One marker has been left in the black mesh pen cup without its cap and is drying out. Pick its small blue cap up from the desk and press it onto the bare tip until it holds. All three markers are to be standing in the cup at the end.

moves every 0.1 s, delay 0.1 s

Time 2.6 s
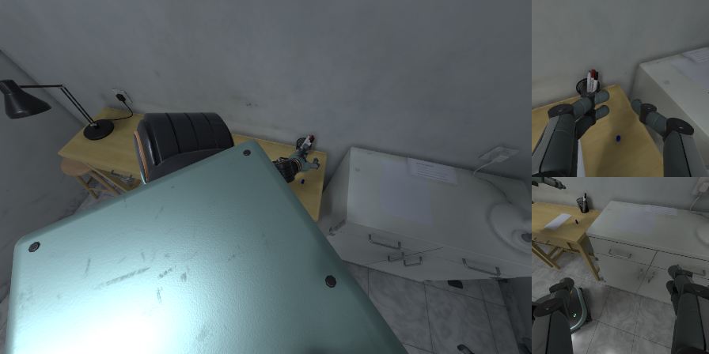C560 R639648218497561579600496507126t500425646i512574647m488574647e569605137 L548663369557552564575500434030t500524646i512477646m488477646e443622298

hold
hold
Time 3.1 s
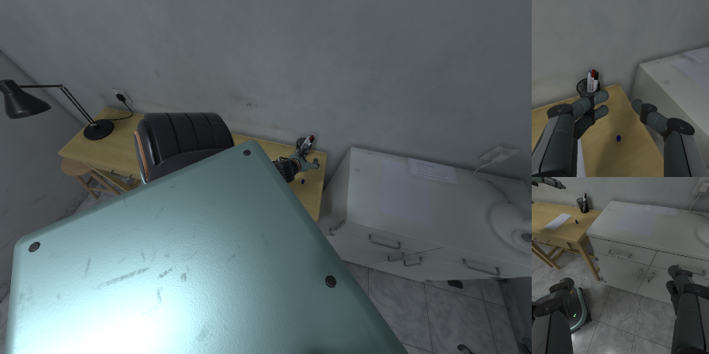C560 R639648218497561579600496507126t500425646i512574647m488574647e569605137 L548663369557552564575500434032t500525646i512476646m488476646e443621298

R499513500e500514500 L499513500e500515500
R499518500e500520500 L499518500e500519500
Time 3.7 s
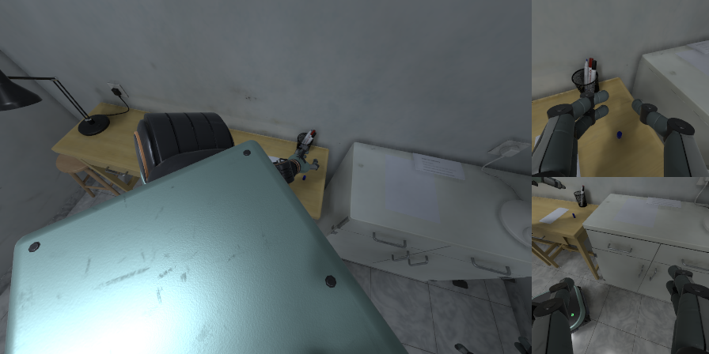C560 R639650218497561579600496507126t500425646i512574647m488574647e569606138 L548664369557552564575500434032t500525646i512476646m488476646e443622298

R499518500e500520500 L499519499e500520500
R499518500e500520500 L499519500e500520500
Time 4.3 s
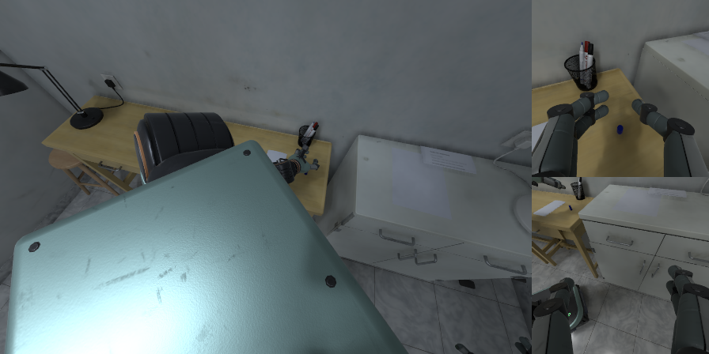C560 R639650218497561579600496507126t500425646i512574647m488574647e569604138 L548664369557552564575500434032t500525646i512476646m488476646e443621298

R498520500e500521500 L499520500e500521500
R499517500e501519499 L499516500e499520501
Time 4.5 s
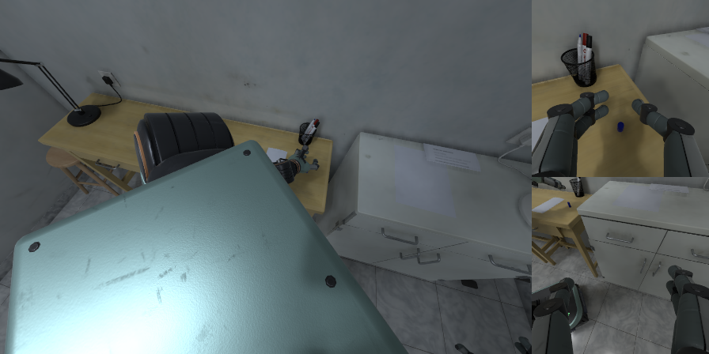C560 R639650218497561579600496507126t500425646i512574647m488574647e569604138 L548664369557552564575500434032t500525646i512476646m488476646e443621298

R499511500e501516497 L499511500e498518502
R499505500 L499506500
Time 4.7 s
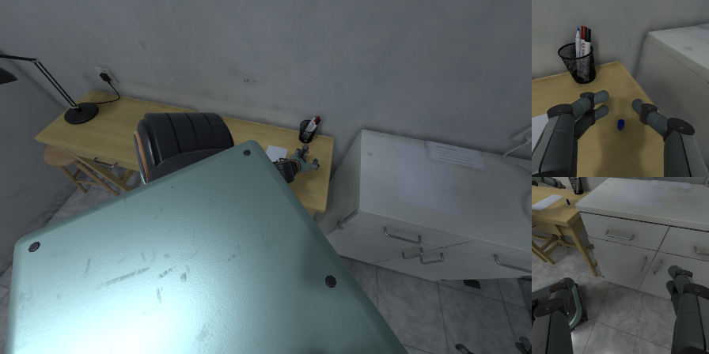C560 R639649218497561579600496507126t500425646i512574647m488574647e569604138 L548663369557552564575500434032t500525646i512476646m488476646e443621298

hold
R499499499
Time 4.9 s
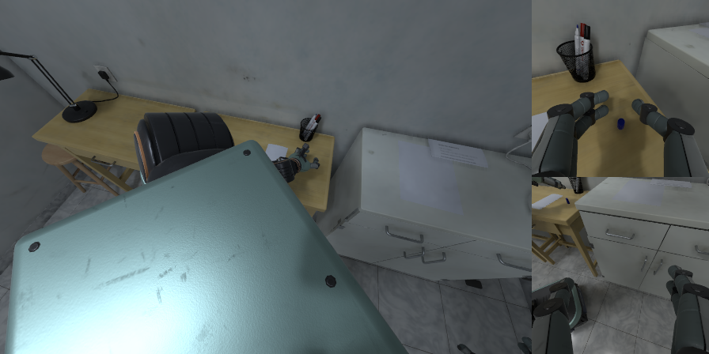C560 R639648218497561579600496507126t500425646i512574647m488574647e569605137 L548662369557551564575500434032t500525646i512476646m488476646e443621299

hold
hold
L500509499
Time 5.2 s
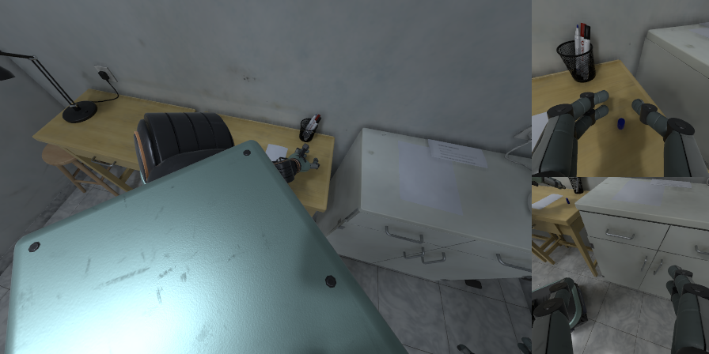C560 R639648218497561579600496507126t500425646i512574647m488574647e569605137 L548663369557552564575500434032t500525646i512476646m488476646e443621298

L501519498
L501525497
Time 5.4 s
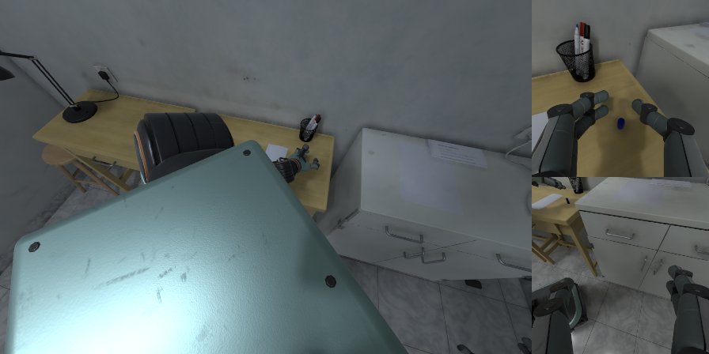C560 R639648218497561579600496507126t500425646i512574647m488574647e569605137 L548663369557551564575500434032t500525646i512476646m488476646e444622298

L501525497
L500521498
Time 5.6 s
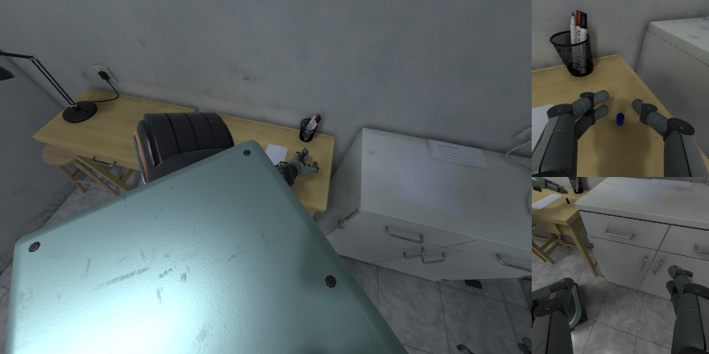C560 R639648218497561579600496507126t500425646i512574647m488574647e569605137 L548670368557552564575500434032t500525646i512476646m488476646e446623295

L499515499
L499513499
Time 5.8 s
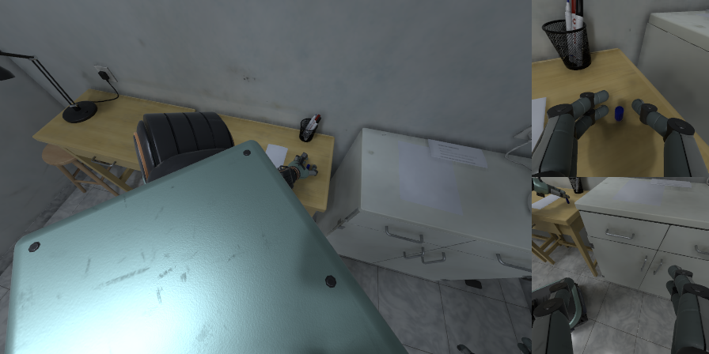C560 R639648218497561579600496507126t500425646i512574647m488574647e569605137 L549675368557551564575500434032t500525646i512476646m488476646e448624294

R499499500 L499511499
L500506500
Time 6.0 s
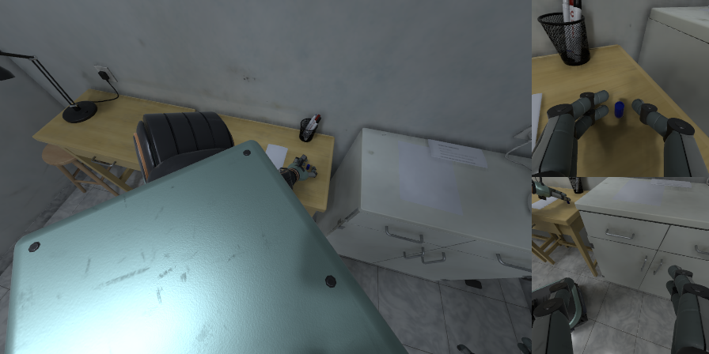C560 R639648218497561579600496507126t500425646i512574647m488574647e569605137 L548677368557551564575500434032t500525646i512476646m488476646e449624293

hold
hold
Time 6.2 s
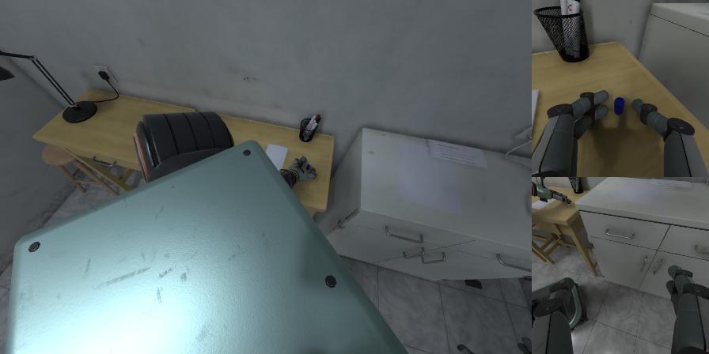C560 R639648218497561579600496507126t500425646i512574647m488574647e569605137 L549680368557551564575500434032t500525646i512476646m488476646e450625293

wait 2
L498499500t500494500i500505500m500505500
hold
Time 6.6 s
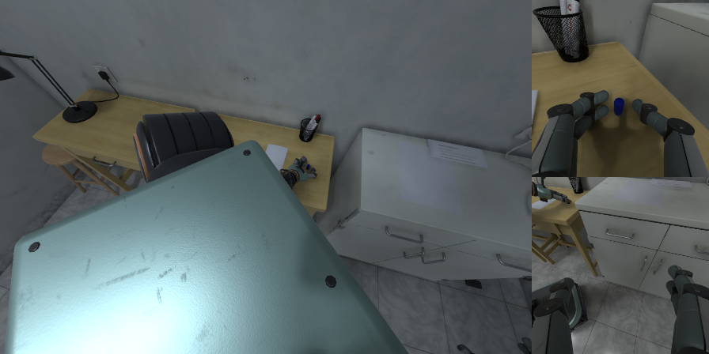C560 R639648218497561579600496507126t500425646i512574647m488574647e569605137 L549680368557552564575500434032t500525646i512476646m488476646e450625293

Lt500494500
L499499500t500494500i500505500m500505500
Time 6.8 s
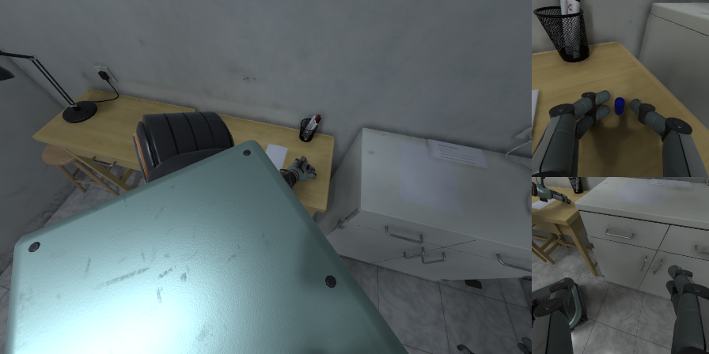C560 R639648218497561579600496507126t500425646i512574647m488574647e569605137 L548680368557552564575500434027t500522646i512478647m488478646e449625293

Lt500494500i500505500m500505500
L499499500t500494500i500505500m500505500
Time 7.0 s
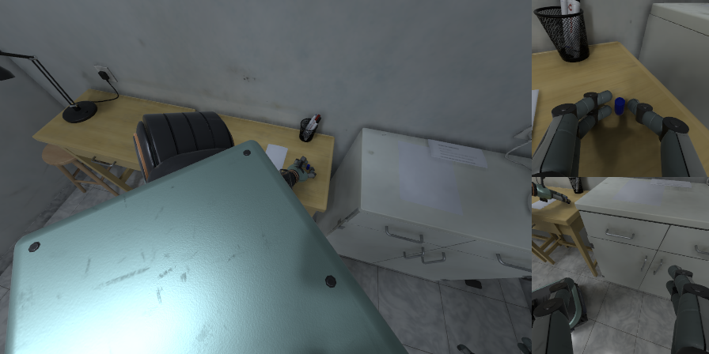C560 R639648218497561579600496507126t500425646i512574647m488574647e569605137 L548679368557552564575500434020t500518646i512481646m488481646e449625293

Lt500494500i500505500m500505500
Lt500494500i500505500m500505500
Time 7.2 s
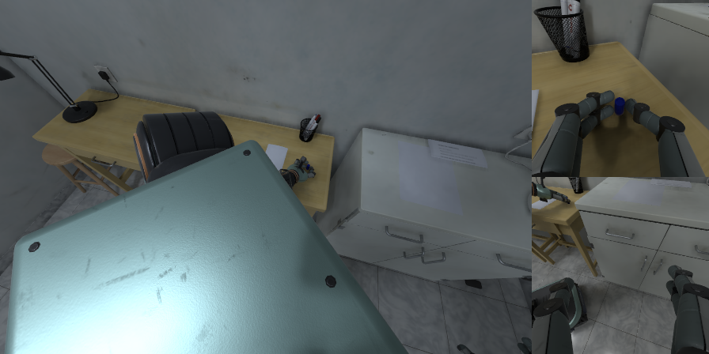C560 R639648218497561579600496507126t500425646i512574647m488574647e569605137 L548679368557552564575500434012t500514646i512484647m488484647e449625293

Lt500499500i500505500m500500499
Lt500496498i500502499m500502499
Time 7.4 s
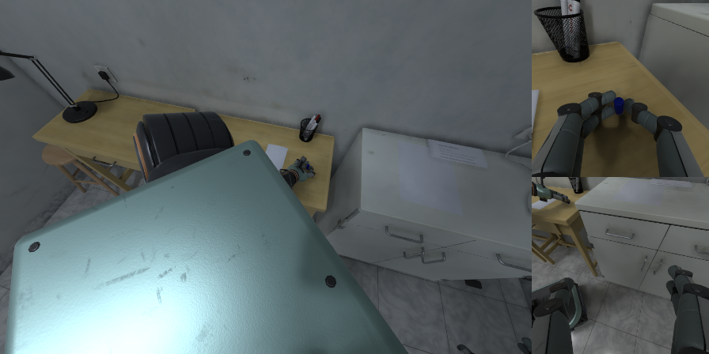C560 R639648218497561579600496507126t500425646i512574647m488574647e569605137 L548679368557552564575500434009t500512646i512486647m488485647e449625293

Lm500503499
Li500500499
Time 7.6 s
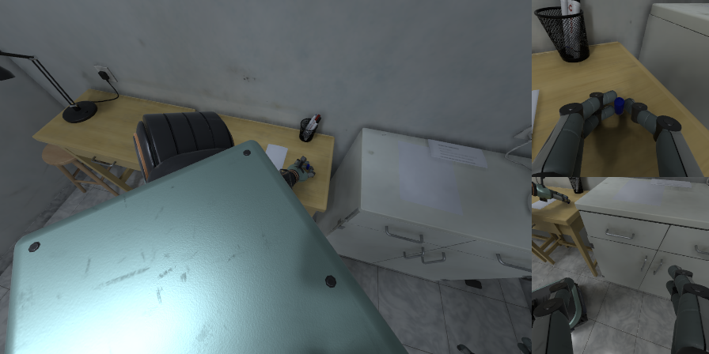C560 R639648218497561579600496507126t500425646i512574647m488574647e569605137 L548679368557552564575500434009t500513647i512487647m488485647e449625293

Li500501499
Li500502499
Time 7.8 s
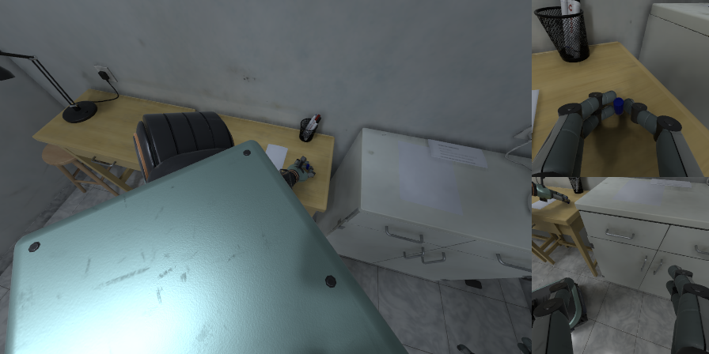C560 R639648218497561579600496507126t500425646i512574647m488574647e569605137 L548679368557552564575500434009t500512646i512486647m488485647e449625293

hold
hold
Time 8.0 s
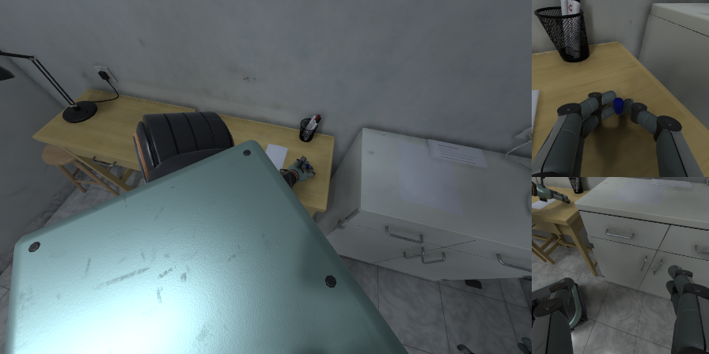C560 R639648218497561579600496507126t500425646i512574647m488574647e569605137 L548679368557552564575500434009t500512646i512486646m488485647e449625293

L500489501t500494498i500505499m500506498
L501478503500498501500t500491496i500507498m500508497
